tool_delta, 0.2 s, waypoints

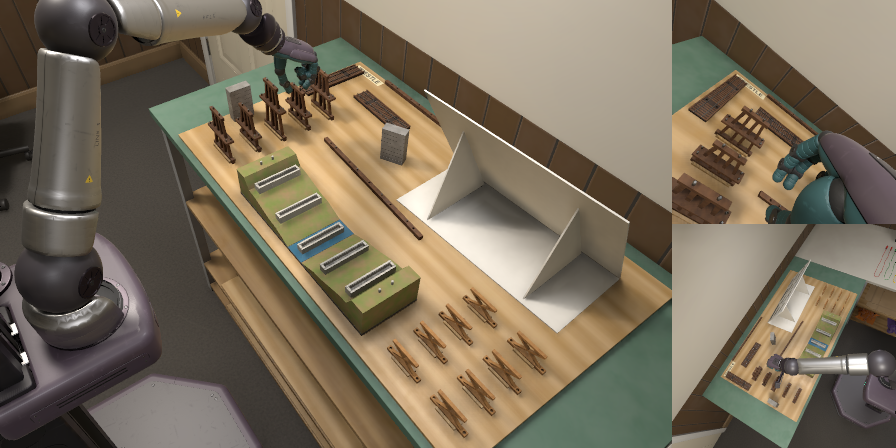R -89 692 1035, 1 100 0, 82 0 57, 23, tips 15 28 124, 24 66 125, 6 66 125, -10 40 66, -21 39 60. Base. Camera 861, 0 74 67, 100 0 0

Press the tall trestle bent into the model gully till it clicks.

R554477488501501499500t500499500i500500500m500500500r500500500l500500500
